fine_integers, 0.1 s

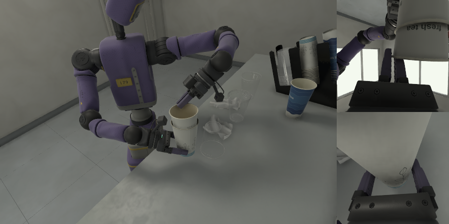R 385 177 872, 16 94 -31, 99 -16 3, 60. L 337 183 1013, 12 -75 -65, 99 6 11, 5. Camera 868 126 1385, -80 2 -60, 10 99 -11
38537,17712,87151,-15605,-13690,-11676,5988,33731,18328,101290,16580,16815,-6489,501

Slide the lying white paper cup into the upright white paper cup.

38504,17641,87198,-15543,-13646,-11731,5888,33778,18366,99902,16589,16833,-6459,621
